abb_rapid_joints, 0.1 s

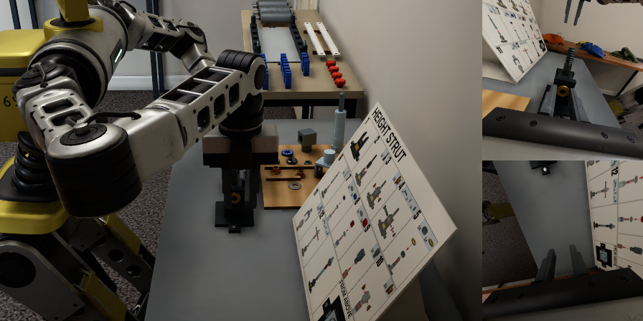R joints 104 70 -94 130 -81 94 -29, 329 -254 191, 0 0 -100, 100 -1 0, 28. L joints 58 56 -103 108 -1 31 -132, 324 39 59, -1 -98 -18, -100 1 0, 23. Torso joints 335. Base. Camera 308 -1038 669, 3 89 -46, 100 -3 0
T_ROB_R: MoveAbsJ [103.9,69.6,-94.1,129.6,-80.6,93.7,-29.4], vmax, fine, tool0;
T_ROB_R: g_MoveTo 27.5;
T_ROB_L: MoveAbsJ [57.9,55.6,-103.0,108.4,-1.1,31.5,-131.6], vmax, fine, tool0;
T_ROB_L: g_MoveTo 23.2;
Set_torso [335.2];
Set_base [0.0,0.0,0.0];

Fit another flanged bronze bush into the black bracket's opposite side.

T_ROB_L: MoveAbsJ [57.6,55.8,-102.9,108.9,-1.1,30.9,-131.7], vmax, fine, tool0;
T_ROB_L: g_MoveTo 0.0;
